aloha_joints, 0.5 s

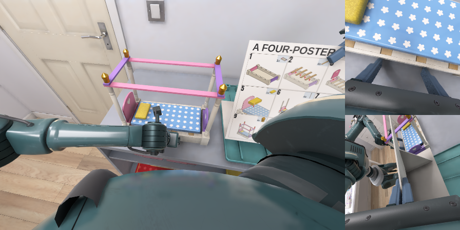R joints 48 115 -52 72 -27 115 -67, 217 -555 328, 10 76 -65, 70 -51 -49, 3. L joints 80 -1 -107 105 -135 71 -97, 359 -131 28, 40 -28 -87, -57 -82 0, 91. Torso joints 392. Base. Head -27 49. Camera 98 -34 497, 58 -29 -76, -45 -89 0
[1.388, -0.011, -1.875, 1.836, -2.354, 1.234, -1.695, 0.83, 0.832, 2.015, -0.909, 1.249, -0.464, 2.005, -1.174, 0.03, 0.392, 0.000, 0.000, 0.000, -0.466, 0.862]

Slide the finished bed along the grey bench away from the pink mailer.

[1.400, -0.068, -1.847, 1.641, -2.297, 1.140, -1.824, 0.83, 0.827, 2.008, -0.904, 1.241, -0.464, 2.010, -1.170, 0.00, 0.392, 0.000, 0.000, 0.000, -0.464, 0.862]
